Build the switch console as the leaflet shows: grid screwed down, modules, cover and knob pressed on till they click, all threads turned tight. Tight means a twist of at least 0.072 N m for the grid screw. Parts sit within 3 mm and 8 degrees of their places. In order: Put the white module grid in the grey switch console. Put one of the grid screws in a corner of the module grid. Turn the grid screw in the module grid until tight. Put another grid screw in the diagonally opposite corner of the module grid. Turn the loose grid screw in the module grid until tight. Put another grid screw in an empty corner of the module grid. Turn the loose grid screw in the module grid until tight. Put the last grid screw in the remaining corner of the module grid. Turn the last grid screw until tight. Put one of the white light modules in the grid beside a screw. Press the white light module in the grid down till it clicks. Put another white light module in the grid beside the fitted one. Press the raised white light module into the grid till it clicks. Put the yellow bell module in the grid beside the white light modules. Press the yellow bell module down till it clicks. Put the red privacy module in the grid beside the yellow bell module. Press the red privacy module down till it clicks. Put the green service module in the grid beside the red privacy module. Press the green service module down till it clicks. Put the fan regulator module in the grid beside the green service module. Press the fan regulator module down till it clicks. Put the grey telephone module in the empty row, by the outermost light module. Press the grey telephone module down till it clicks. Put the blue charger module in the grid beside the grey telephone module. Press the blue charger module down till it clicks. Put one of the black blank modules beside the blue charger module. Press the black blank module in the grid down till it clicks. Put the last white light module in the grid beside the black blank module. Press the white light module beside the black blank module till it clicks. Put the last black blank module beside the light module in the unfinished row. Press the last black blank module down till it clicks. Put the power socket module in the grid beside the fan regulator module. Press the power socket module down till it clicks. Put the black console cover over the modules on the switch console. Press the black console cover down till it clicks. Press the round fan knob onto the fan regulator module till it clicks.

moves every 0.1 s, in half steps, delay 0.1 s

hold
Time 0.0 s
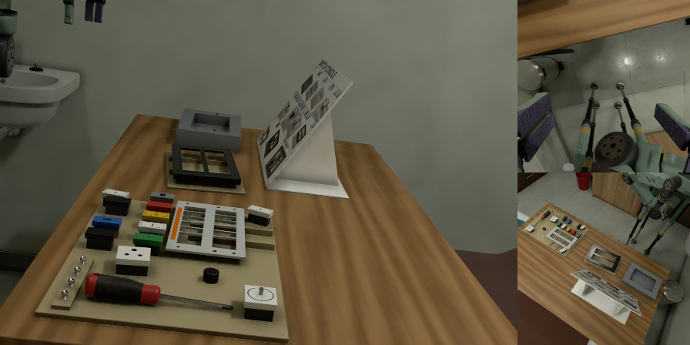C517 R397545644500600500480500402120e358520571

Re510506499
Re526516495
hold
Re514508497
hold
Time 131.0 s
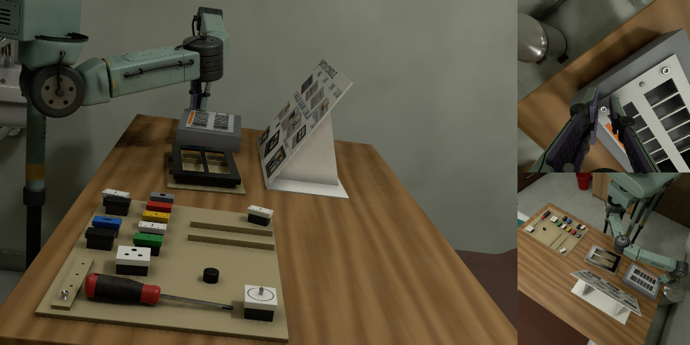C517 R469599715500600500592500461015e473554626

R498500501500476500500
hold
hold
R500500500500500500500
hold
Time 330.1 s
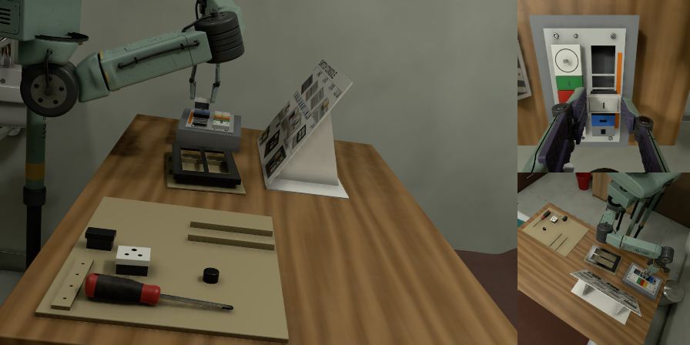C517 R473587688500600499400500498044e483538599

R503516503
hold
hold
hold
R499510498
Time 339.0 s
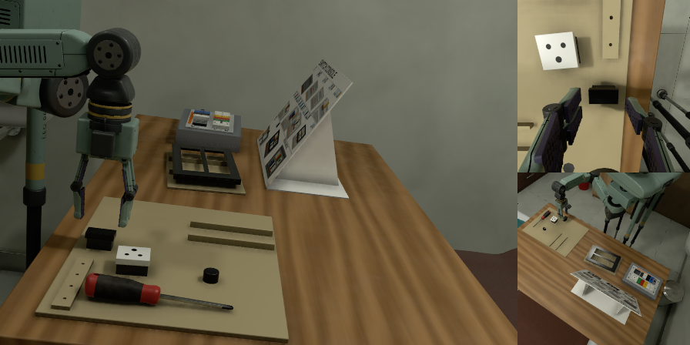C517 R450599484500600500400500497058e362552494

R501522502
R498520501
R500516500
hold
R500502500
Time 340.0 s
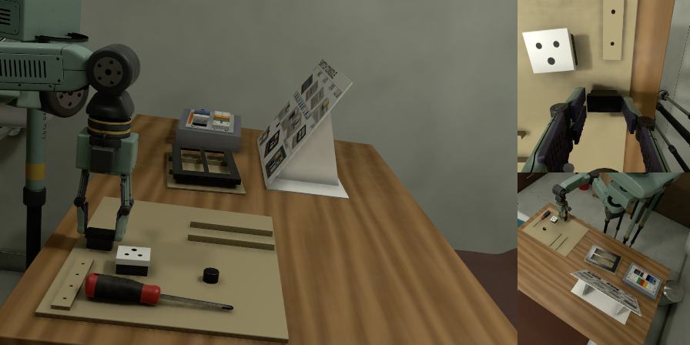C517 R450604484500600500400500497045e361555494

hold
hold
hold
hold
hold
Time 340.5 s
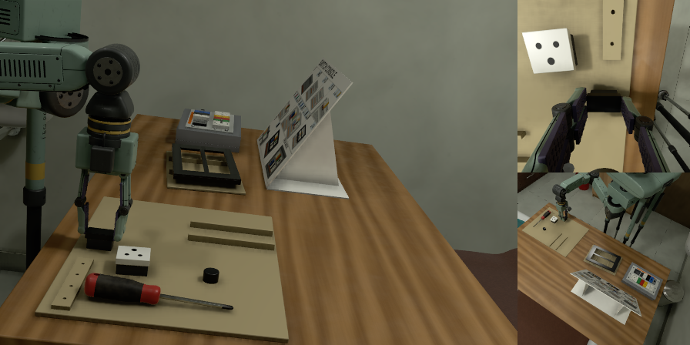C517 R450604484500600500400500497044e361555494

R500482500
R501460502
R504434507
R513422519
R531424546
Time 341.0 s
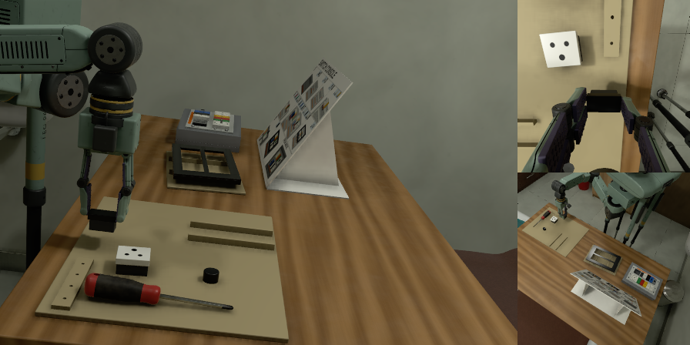C517 R452589487500600500400500497044e363549495

R548436577
R553460600e553450494
R551480611e556456496
R545492620e558462497
R539500620e563474493
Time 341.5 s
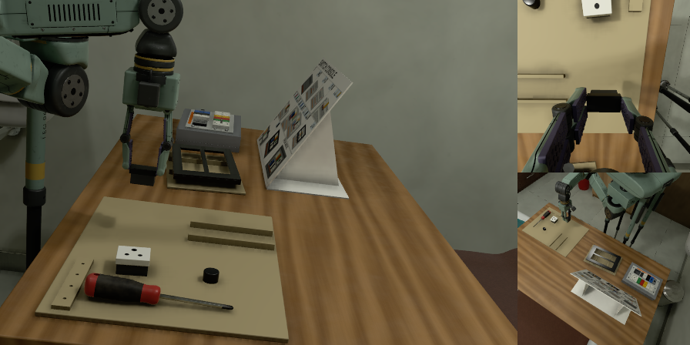C517 R464582511499600499400499497044e377536493

R536502623e577494484
R532502624e582490487
R527502628e595498488
R522500626e601498493
R518502625e615508496
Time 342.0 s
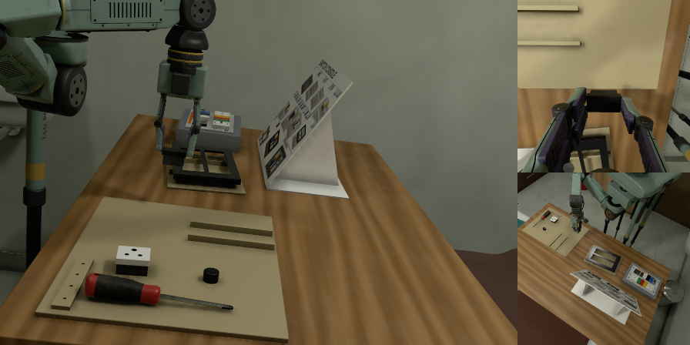C517 R472582544500600499400500497044e400533491

R516500628e627504507
R514502626e625498520
R513500629e636500533
R510500628e644512543
R509500624e637508559
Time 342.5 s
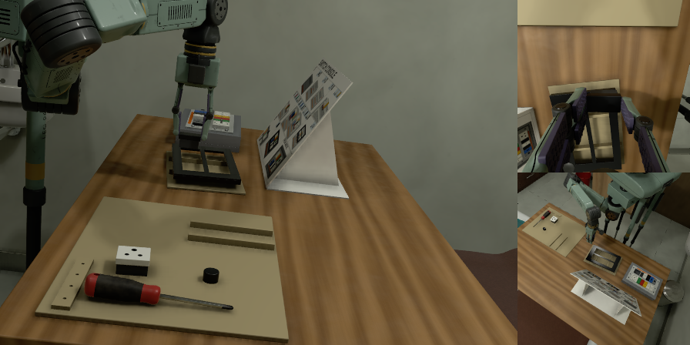C517 R475582577500600499400500497044e435533498

R506502629e634506575
R504500628e625508588
R502500628e612504599
R502500628e600502607
R500500629e591504617
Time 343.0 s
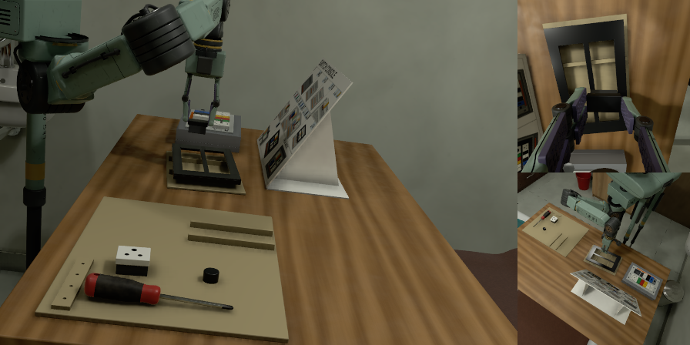C517 R476582610499600499400499497044e467533522

R498500630e578502621
R497500628e568514623
R496500630e554508627
R497502626e534496624
R496500624e520490620
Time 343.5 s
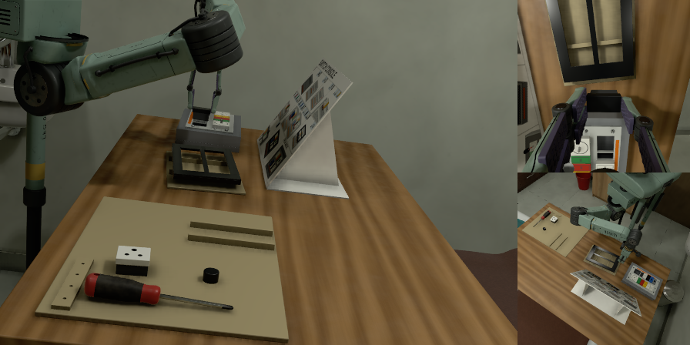C517 R475582644499600499400499497044e483534555

R495502627
R494504625
R494510612
R494516599
R497524577504502499500
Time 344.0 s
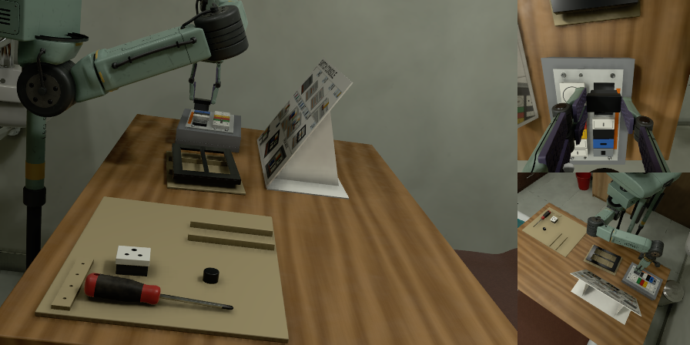C517 R473584674499600499400499497044e484534586

R499528553
R503528528
R504524511
R503514501
hold
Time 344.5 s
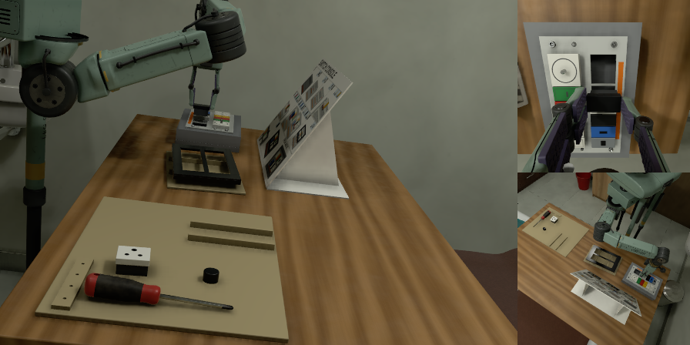C517 R473590682500600500400500498044e484537593

hold
hold
R500510500
R500518500
R500520500
R500516500
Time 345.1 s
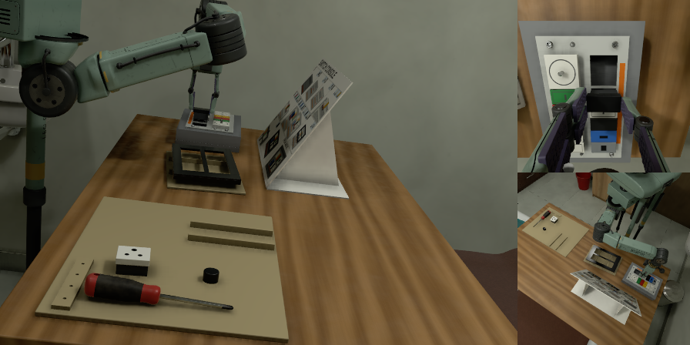C517 R473593682500600500400500498044e484538592

R500514500
R502514499
R502514499
R502514499
R500512500
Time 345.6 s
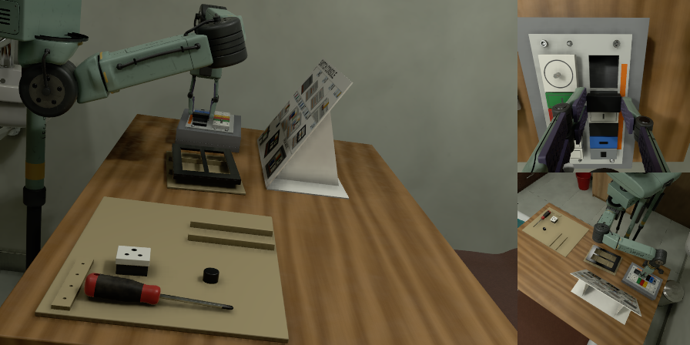C517 R473596682500600500400500498044e485539592

hold
hold
R500502500500500500510
R500502500500500500507
hold
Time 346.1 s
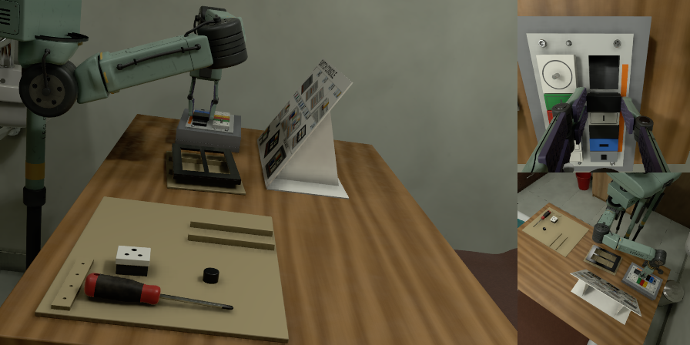C517 R473597682500600500400500498048e485539592

hold
R500496500
R499486498
R499482498
R500486500
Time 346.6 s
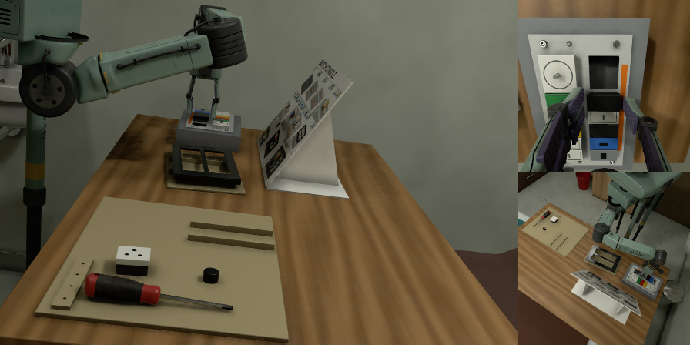C517 R473594682500600500400500498051e485539592

hold
hold
R500500500500500500469
hold
hold
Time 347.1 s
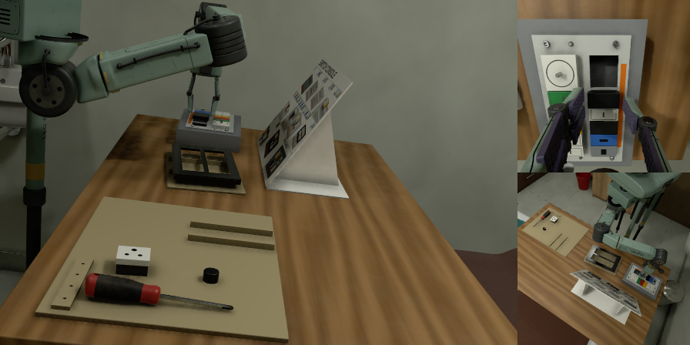C517 R473594682500600500400500498041e484538592

hold
hold
hold
hold
R500508500
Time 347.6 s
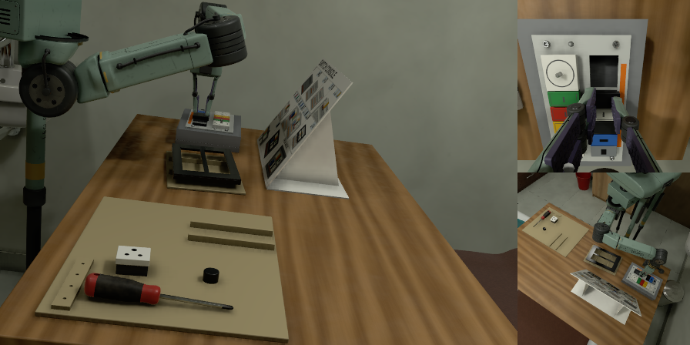C517 R473594682500600500400500498020e484538592

R500514500
R500520500
R500520500
R502524499
R502524499498500501500
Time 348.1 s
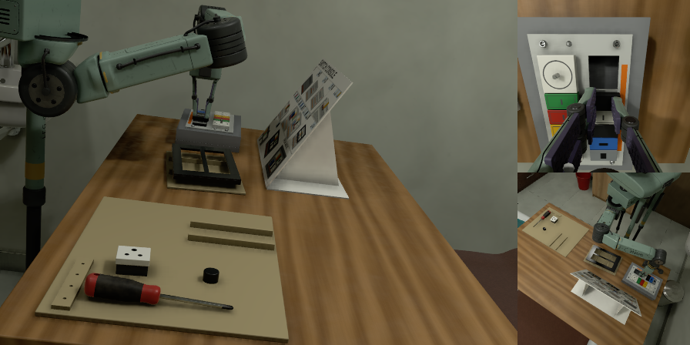C517 R473597682500600501400500498020e485540592

R502518499
hold
hold
R500498500
R501478496500500500540
R502452476500498500540
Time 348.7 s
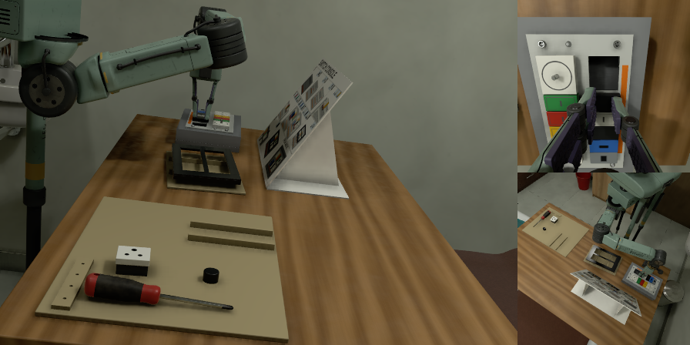C517 R473595682500600500400500498021e485539592

R505436447500498500540
R509452415500500500537
R512474386
R512488369498498501500
R511496365
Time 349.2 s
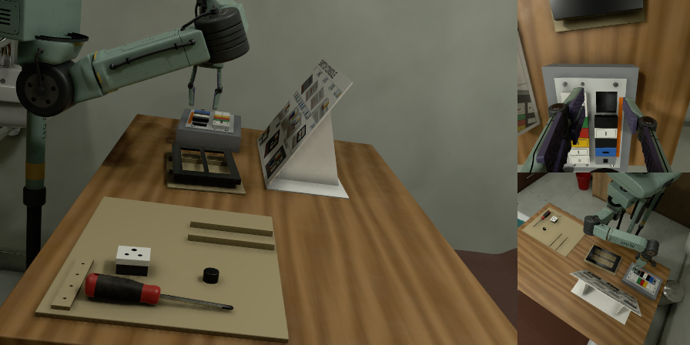C517 R475585658501600501400501497059e485533568

R508500368
R507502366498498501500e478522370
R507500366
R507500366
R503500368499498503500
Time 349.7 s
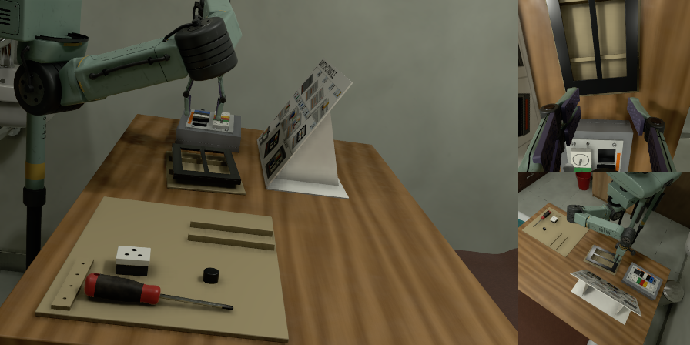C517 R477585624501600501400501495062e477539534

R502502366
R503502368496498501500e418518384
R501500367496498501500e401510390
R499500367e382500397
R499500367498498501500e376504410
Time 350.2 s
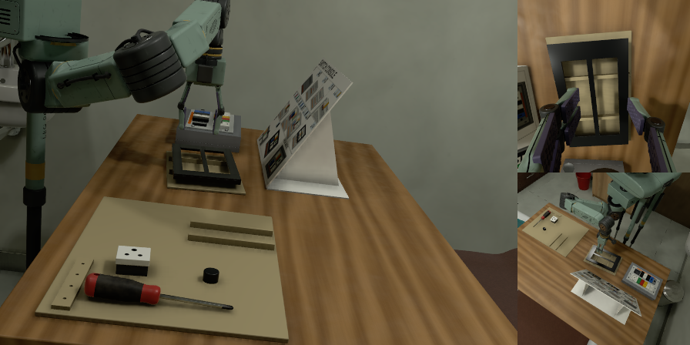C517 R477585589500600501400500494062e454544503

R497500368498498501500e368500423
R496500366498498501500e357494435
R494500367498498501500e357488454
R494500365e362492467
R492500367498498501500e374500478
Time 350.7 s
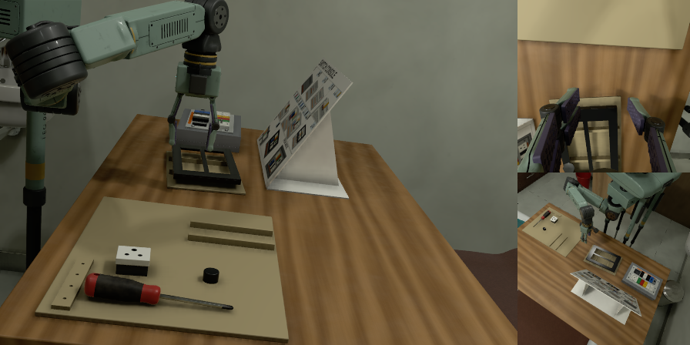C517 R476585554500600500400500492062e417544488

R492500367e384498489
R490500366498498501500e391488502
R488500367e405492505
R489500369498498501500e426500506
R488500367e434490512
